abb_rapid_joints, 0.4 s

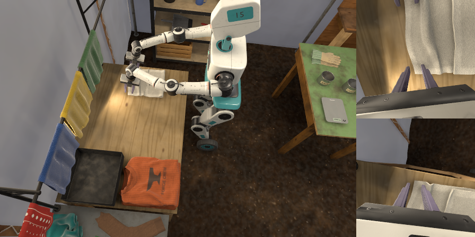R joints 80 -6 -83 20 75 -74 -65, 677 -80 820, 18 1 -98, -98 -2 -18, 38. L joints 79 4 -79 32 -110 76 -60, 677 120 821, 19 0 -98, -98 -3 -19, 39. Torso joints 336. Base. Camera 310 1064 2304, -1 -46 -89, -99 -9 6
T_ROB_R: MoveAbsJ [80.3,-5.6,-82.7,19.6,74.7,-74.0,-65.3], vmax, fine, tool0;
T_ROB_R: g_MoveTo 38.4;
T_ROB_L: MoveAbsJ [78.6,3.6,-79.4,31.8,-109.7,75.9,-59.8], vmax, fine, tool0;
T_ROB_L: g_MoveTo 38.5;
Set_torso [335.9];
Set_base [0.0,0.0,0.0];

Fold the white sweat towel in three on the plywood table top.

T_ROB_R: MoveAbsJ [80.0,-6.5,-81.5,18.0,75.9,-78.8,-66.7], vmax, fine, tool0;
T_ROB_R: g_MoveTo 38.8;
T_ROB_L: MoveAbsJ [78.4,2.9,-78.9,30.4,-107.4,80.7,-61.1], vmax, fine, tool0;
T_ROB_L: g_MoveTo 38.8;
Set_base [-0.1,0.0,0.0];
